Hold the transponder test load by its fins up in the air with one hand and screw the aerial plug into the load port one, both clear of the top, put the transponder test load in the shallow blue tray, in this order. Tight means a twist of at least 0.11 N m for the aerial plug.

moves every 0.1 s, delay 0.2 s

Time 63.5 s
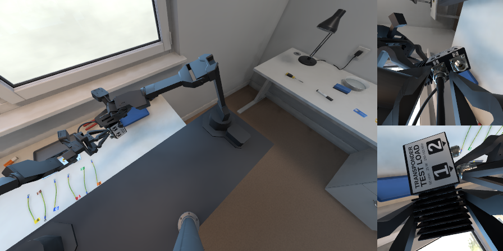C557 R407632338438578512454477414060 L407634325552527581486596478031

L501487502466482440500
L501487502466482440500
L501488502466482440500
L501488502466482440500
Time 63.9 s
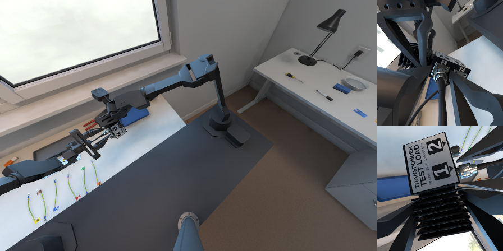C557 R407632339438578512454477414060 L407634325551526582553565446031

L501488502466482440500
L501489501465482440500
L501489501467483443500
L502489501477488459500
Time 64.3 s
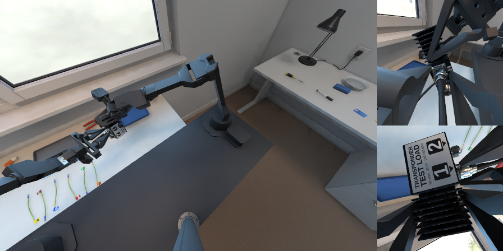C557 R407632339438578512455477414060 L407634326551526582586492449031

L502489501489493477500
hold
L501489501
hold
